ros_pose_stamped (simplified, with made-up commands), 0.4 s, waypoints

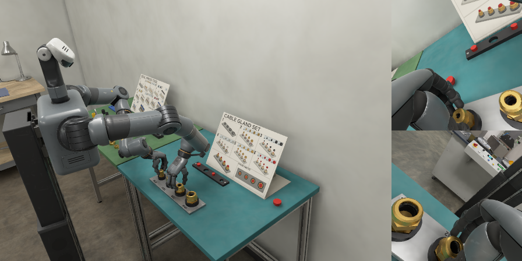R 444 -75 63, 0 0 -100, -97 -24 0, 34, tips 17 19 124, 26 70 125, 6 70 125, -13 40 66. L 411 93 61, 0 1 -100, -85 -52 0, 22, tips 17 -26 124, 25 -65 124, 6 -63 124, -13 -40 66. Base. Camera 68 -1247 959, 34 82 -45, 90 -42 -9
right_pose: {position: {x: 0.4442, y: -0.0751, z: 0.0627}, orientation: {x: -0.789, y: 0.615, z: 0.000, w: 0.000}}
right_gripper: {position: 0.0339}
right_thumb: {thumb_x: 0.0165, thumb_y: 0.0195, thumb_z: 0.1237}
right_index: {index_x: 0.0256, index_y: 0.0697, index_z: 0.1247}
right_middle: {middle_x: 0.0056, middle_y: 0.0700, middle_z: 0.1248}
right_ring: {ring_x: -0.0131, ring_y: 0.0400, ring_z: 0.0664}
left_pose: {position: {x: 0.4111, y: 0.0931, z: 0.0614}, orientation: {x: -0.872, y: 0.489, z: 0.003, w: 0.003}}
left_gripper: {position: 0.0217}
left_thumb: {thumb_x: 0.0168, thumb_y: -0.0260, thumb_z: 0.1240}
left_index: {index_x: 0.0252, index_y: -0.0652, index_z: 0.1244}
left_middle: {middle_x: 0.0056, middle_y: -0.0632, middle_z: 0.1244}
left_ring: {ring_x: -0.0131, ring_y: -0.0402, ring_z: 0.0663}
base: {forward: 0.0000, left: 0.0000, turn_left: 0.000}

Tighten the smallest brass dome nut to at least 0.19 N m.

right_pose: {position: {x: 0.4438, y: -0.0748, z: 0.0602}, orientation: {x: -0.505, y: 0.863, z: 0.002, w: 0.002}}
right_gripper: {position: 0.0158}
right_thumb: {thumb_x: 0.0182, thumb_y: 0.0347, thumb_z: 0.1206}
right_index: {index_x: 0.0246, index_y: 0.0631, index_z: 0.1227}
right_middle: {middle_x: 0.0056, middle_y: 0.0640, middle_z: 0.1228}
right_ring: {ring_x: -0.0131, ring_y: 0.0401, ring_z: 0.0621}
left_pose: {position: {x: 0.4105, y: 0.0917, z: 0.0590}, orientation: {x: -0.625, y: 0.781, z: 0.000, w: -0.001}}
left_gripper: {position: 0.0032}
left_thumb: {thumb_x: 0.0179, thumb_y: -0.0422, thumb_z: 0.1196}
left_index: {index_x: 0.0252, index_y: -0.0594, index_z: 0.1230}
left_middle: {middle_x: 0.0056, middle_y: -0.0580, middle_z: 0.1218}
left_ring: {ring_x: -0.0131, ring_y: -0.0402, ring_z: 0.0633}
